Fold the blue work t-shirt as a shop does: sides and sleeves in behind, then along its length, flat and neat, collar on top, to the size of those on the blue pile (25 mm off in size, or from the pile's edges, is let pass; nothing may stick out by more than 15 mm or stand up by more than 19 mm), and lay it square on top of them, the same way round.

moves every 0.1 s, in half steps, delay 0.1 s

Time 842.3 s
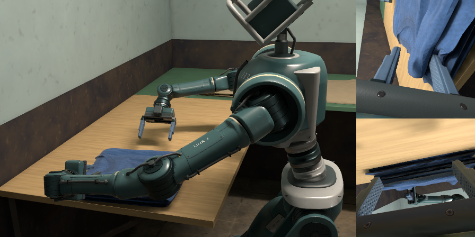C520 R469663644481559422597500476108e555619689 L424659563523534591492594466046e480624485

L502500506
L502500506
hold
hold
hold
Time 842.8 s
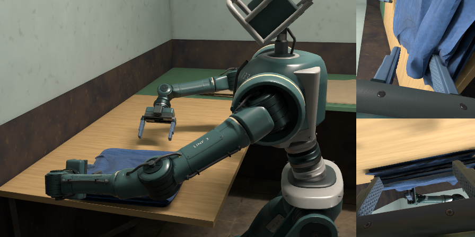C520 R469663644481559422597500476108e555619689 L425659564523534591492594466046e480624485

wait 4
L500498500
L501496502
L501492502502500501500
L499492502
L499494502
L501494502500502500494
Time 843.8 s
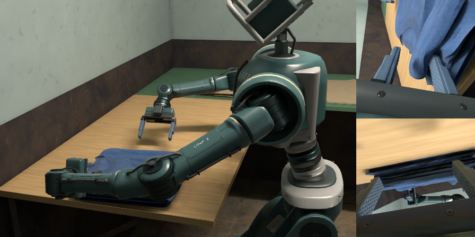C520 R469663644481559422597500476108e555619689 L425657564523534591492594467046e480624485

L500498500
L499504498500500500490
L499506498
L499506498500500500494
L499506498
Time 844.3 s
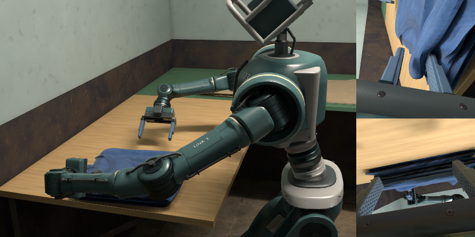C520 R469663644481559422597500476108e555619689 L424658564523534591492594467029e480624486

L501506498500500500494
L499506498
L499508496500500500494
L499508498
L499506498500500500492
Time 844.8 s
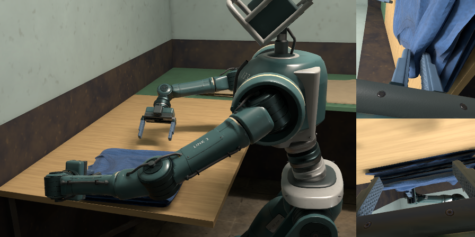C520 R469663644481559422597500476108e555619689 L424660563523534591492594467017e480625486

L499506498
L499506498500500500497
L499506498
L499506498500500500503
hold
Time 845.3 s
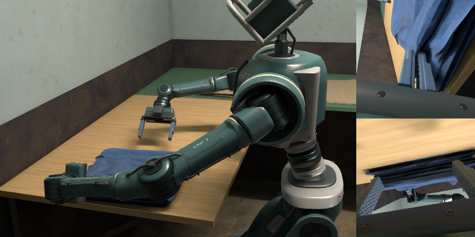C520 R469663644481559422597500476108e555619689 L424661563523534591492594467005e480625487

hold
L500500500500500500495
hold
hold
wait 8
L499498498500500500509e498492494
